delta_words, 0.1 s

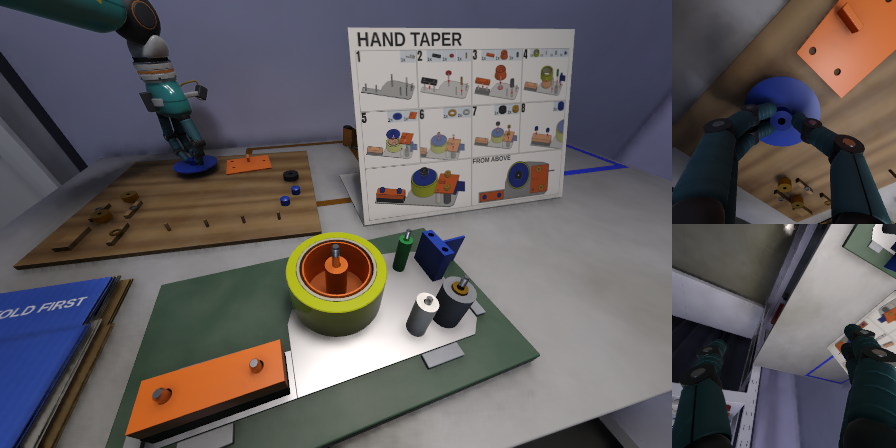R 331 -20 6, 26 94 22, -66 0 75, 126, tips 0 -75 146, 12 74 147, -12 74 147. L -324 210 491, 1 100 0, 84 -1 -54, 16, tips 0 16 146, 12 -16 147, -12 -17 146. Base. Head 28 40. Camera 255, 0 64 77, 100 0 0

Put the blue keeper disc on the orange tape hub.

R right 0 L right 17 up 22 near 18 tipaway 0 close 15t500487495i500510497m500510496 B500500500 E500500
